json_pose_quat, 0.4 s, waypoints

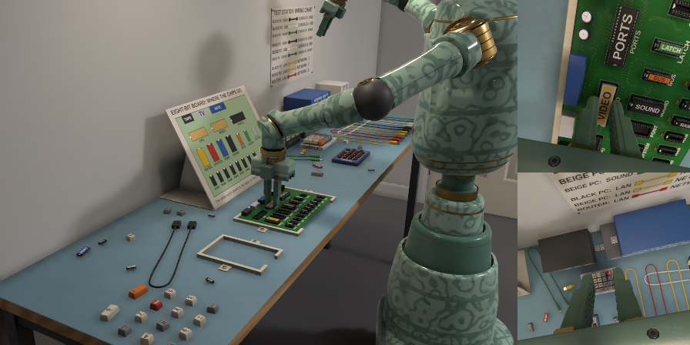R 484 -372 416, 40 -12 -91, -27 -96 1, 22. L 524 328 25, 1 0 -100, -96 27 -1, 14. Base. Camera 276 1585 574, 21 -92 -34, -97 -22 0
{"right": {"position": [0.484, -0.372, 0.416], "rotation": [0.035, 0.968, -0.130, 0.214], "gripper": 0.022}, "left": {"position": [0.524, 0.328, 0.025], "rotation": [0.003, -0.606, 0.795, -0.004], "gripper": 0.014}, "base": [0.000, 0.000, 0.000]}

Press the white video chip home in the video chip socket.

{"right": {"position": [0.487, -0.371, 0.415], "rotation": [0.034, 0.970, -0.128, 0.206], "gripper": 0.021}, "left": {"rotation": [0.002, -0.611, 0.791, -0.003], "gripper": 0.029}}
